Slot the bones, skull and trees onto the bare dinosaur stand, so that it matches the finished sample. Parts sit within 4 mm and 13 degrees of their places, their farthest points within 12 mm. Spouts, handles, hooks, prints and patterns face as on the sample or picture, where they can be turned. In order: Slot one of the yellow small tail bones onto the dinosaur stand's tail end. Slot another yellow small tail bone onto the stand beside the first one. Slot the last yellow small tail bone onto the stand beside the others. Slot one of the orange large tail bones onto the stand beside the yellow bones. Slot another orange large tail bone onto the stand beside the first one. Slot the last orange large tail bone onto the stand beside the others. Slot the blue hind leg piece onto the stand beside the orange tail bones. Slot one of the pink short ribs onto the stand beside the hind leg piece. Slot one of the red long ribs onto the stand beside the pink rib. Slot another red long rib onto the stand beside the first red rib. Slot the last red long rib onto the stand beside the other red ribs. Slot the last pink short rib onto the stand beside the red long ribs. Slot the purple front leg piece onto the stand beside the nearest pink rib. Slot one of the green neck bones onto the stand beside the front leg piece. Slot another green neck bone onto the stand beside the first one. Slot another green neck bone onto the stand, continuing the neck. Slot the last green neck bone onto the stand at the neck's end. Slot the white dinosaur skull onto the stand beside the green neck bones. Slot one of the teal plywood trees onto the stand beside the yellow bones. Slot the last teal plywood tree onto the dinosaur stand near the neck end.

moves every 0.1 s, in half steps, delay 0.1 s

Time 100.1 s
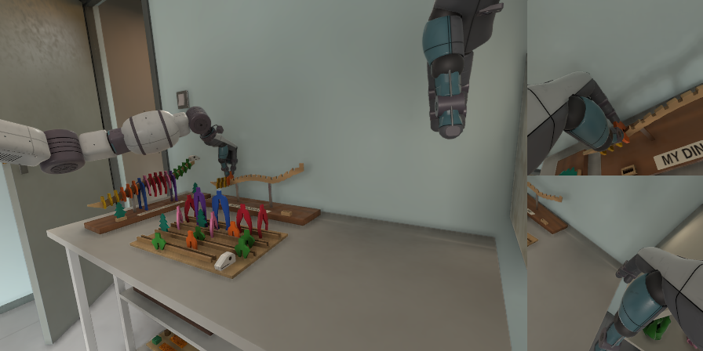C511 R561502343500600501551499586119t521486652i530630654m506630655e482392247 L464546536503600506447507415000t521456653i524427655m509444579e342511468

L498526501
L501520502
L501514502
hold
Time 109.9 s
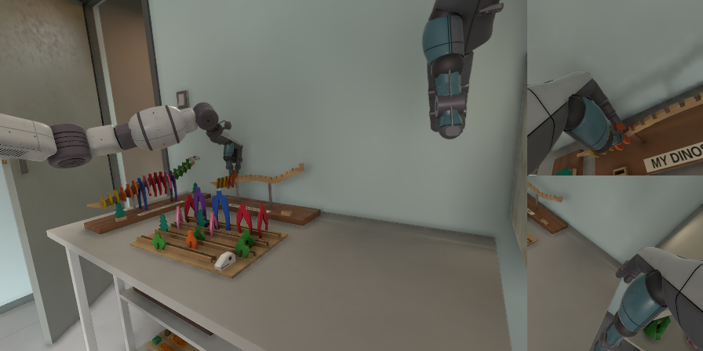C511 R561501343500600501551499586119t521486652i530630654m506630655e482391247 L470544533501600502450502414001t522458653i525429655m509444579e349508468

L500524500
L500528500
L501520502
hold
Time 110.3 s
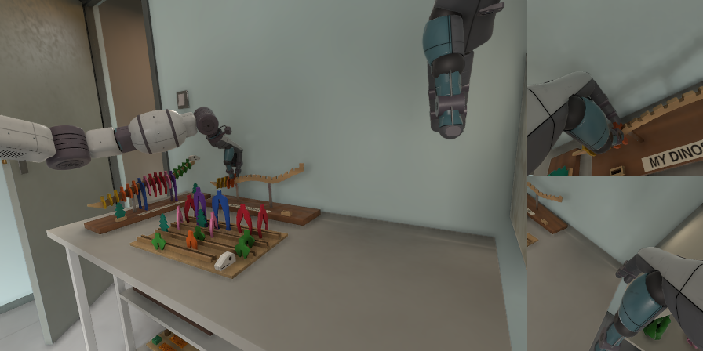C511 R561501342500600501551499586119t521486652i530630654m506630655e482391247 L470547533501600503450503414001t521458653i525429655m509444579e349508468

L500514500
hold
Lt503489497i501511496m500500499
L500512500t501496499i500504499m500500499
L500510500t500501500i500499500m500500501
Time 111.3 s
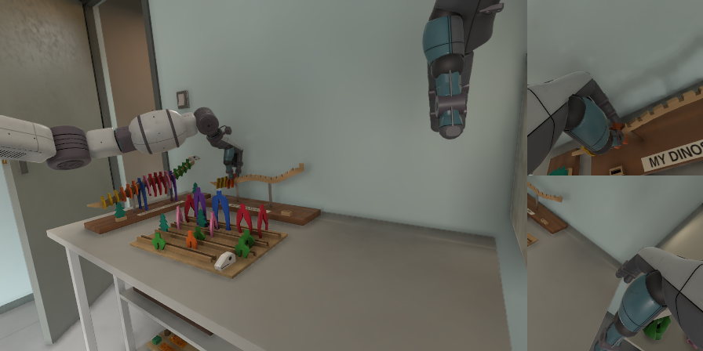C511 R561502343500600501551499586119t521486652i530630654m506630655e482391247 L470548533501600502449502414004t521460653i525427655m509444580e349509468

L500466496500502500500t501509500i498488499m500502508
L497444476500512500500t500505501i498492500m500502509
L492436453498522501500t500501500i499498500m500501509
L487446435498530501500t500498500m500500503e457486511
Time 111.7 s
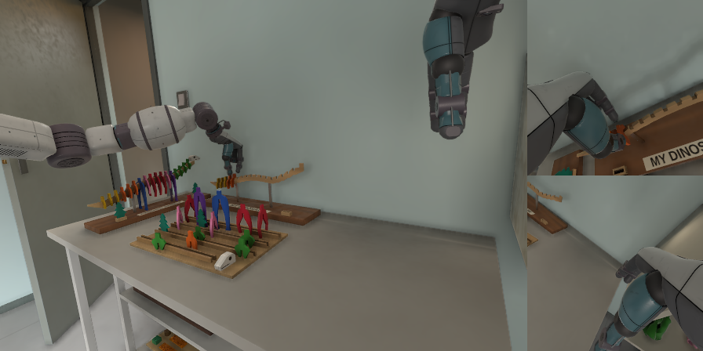C511 R561502343500600501551499586119t521486652i530630654m506630655e482392247 L469541531501600502446502416016t521468653i523416654m509446586e347506468

L486464421500534500500i500502500m500500503e449494509
L484482418498536501500m500500503
L484488418497538499500
L485496417496538500500
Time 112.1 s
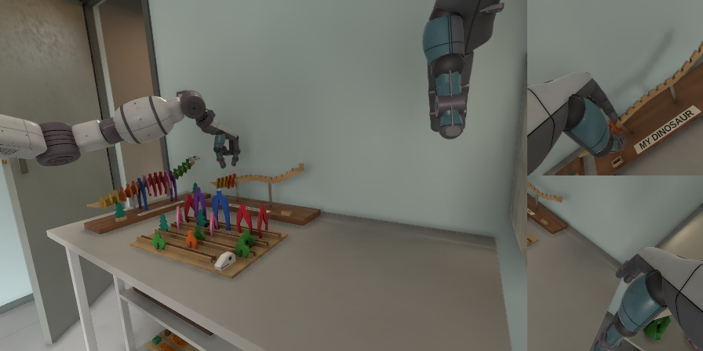C511 R561501343500600501551499586119t521486652i530630654m506630655e482392247 L466533516500600503428502430014t521466653i523417655m509446591e337505470

L485500417496538500500
L485502417496538500500e464508499
L485504417497538499500e467506500
L485510417498538501500
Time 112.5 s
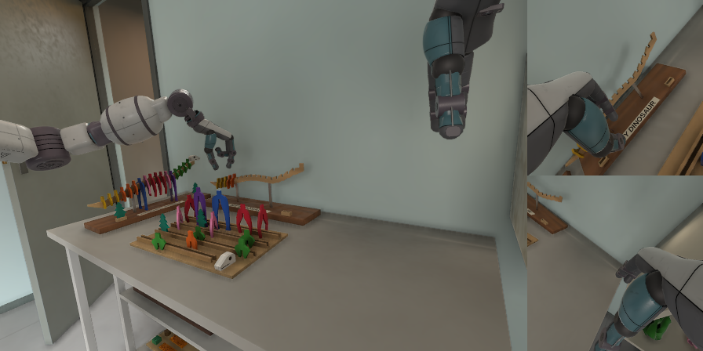C511 R561502343500600501551499586119t521486652i530630654m506630655e482392247 L463532498501600502412502453014t521466653i523417655m509446593e329508470

L484512415497538502500
L484514415496538500500
L485516417497538499500
L485520417498538501500e485512495
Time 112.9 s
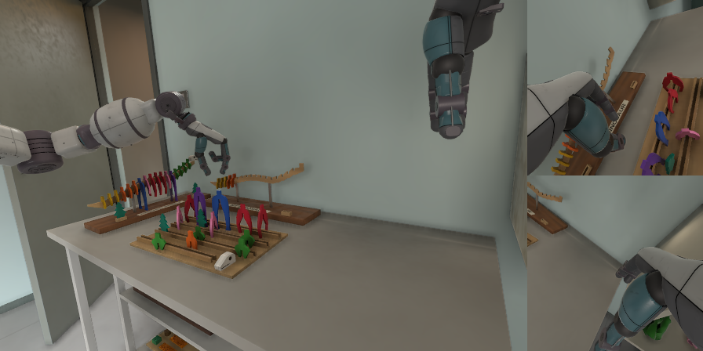C511 R561502343500600501551499586119t521486652i530630654m506630655e482392247 L459534480501600501402501479014t521466653i523417655m509446593e323511469

L485520417497538502500e488510496
L485522417497538502500e490514495
L485526417498538501500e493520493
L484530415498538501500e497522492
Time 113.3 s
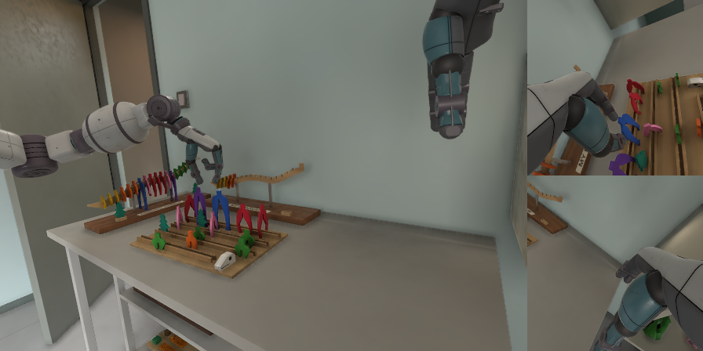C511 R561502343500600501551499586119t521486652i530630654m506630655e482392247 L455538463501600501400500506014t521466653i523417655m509446593e320514468

L486532414496538500500e497522492
L487538416496538500500
L485544417498538501500
L486552421498534501500
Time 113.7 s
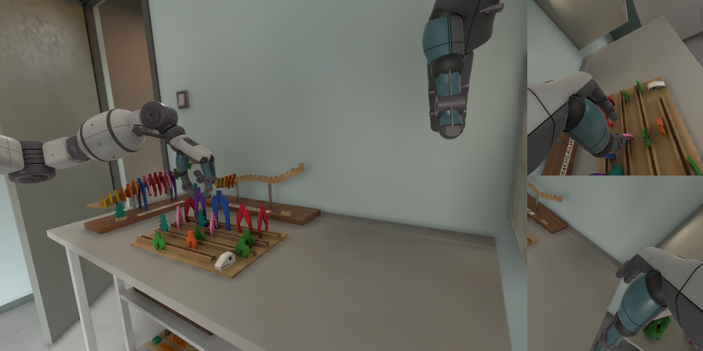C511 R561501343500600501551499586119t521486652i530630654m506630655e482392247 L452545445501600500406501534014t521466653i523417655m509446593e319518467

L489556434498530501500
L491552456498520501500
L495540477498510501500
L497522492
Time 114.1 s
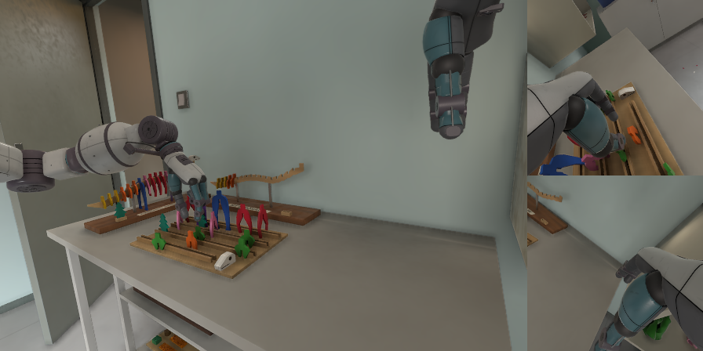C511 R561502343500600501551499586119t521486652i530630654m506630655e482392247 L449556431500600500415500553014t521466653i523417655m509446593e320525464

hold
L500502500
hold
hold
L499508498
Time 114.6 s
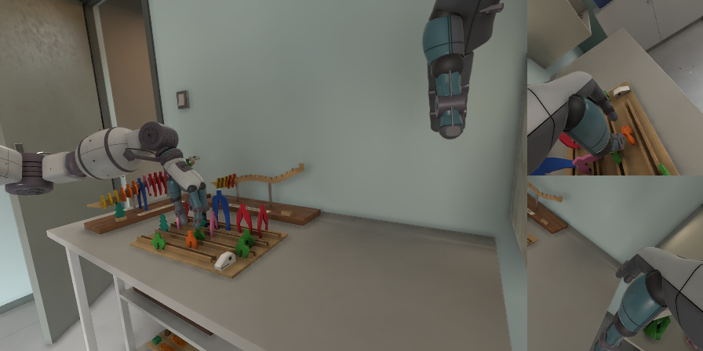C511 R561502343500600501551499586119t521486652i530630654m506630655e482392247 L449559430500600500416500554014t521466653i523417655m509446593e320527463

L500518496i500501500
L500526496t500496500i500505500
L499528498e496506498
L500526500i500505500
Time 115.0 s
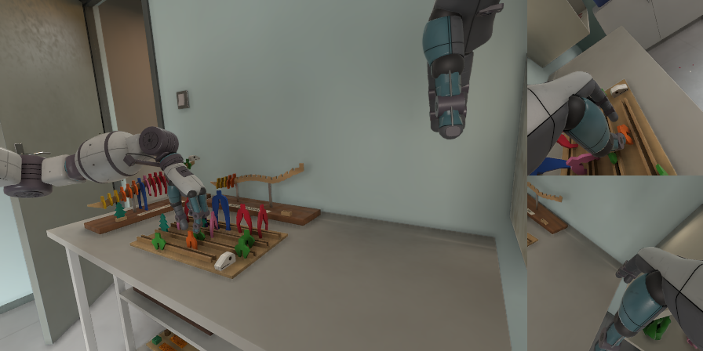C511 R561502343500600501551499586119t521486652i530630654m506630655e482392247 L449563429500600500416500554011t521464653i523420655m509446593e319528462

L500518500502502499500t500497500i501505500
L500510500t500497500i501505500
L500504500500500500500t500497500i501505500
Lt500497500i501505500
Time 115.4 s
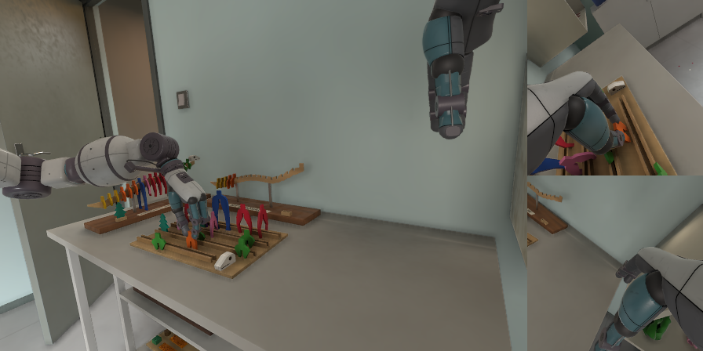C511 R561502343500600501551499586119t521486652i530630654m506630655e482392247 L449567429500600500416500555004t522461653i524426655m509446593e319529462

Lt500501500i500501500
Lt500497499i500503498m500500499
Lt501493498i501506497m500500496
Lt501491497i501508497
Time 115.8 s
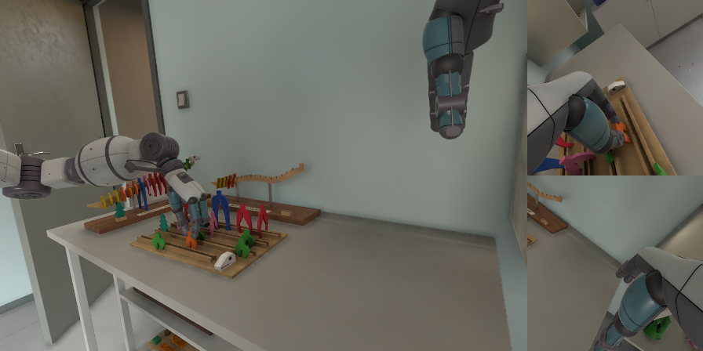C511 R561502343500600501551499586119t521486652i530630654m506630655e482392247 L449567429500600500416500554003t521460653i524428654m509446592e319529462

Lt501492498m500500496
Lm500500496
L500496500m500500496
L500480500m500500496
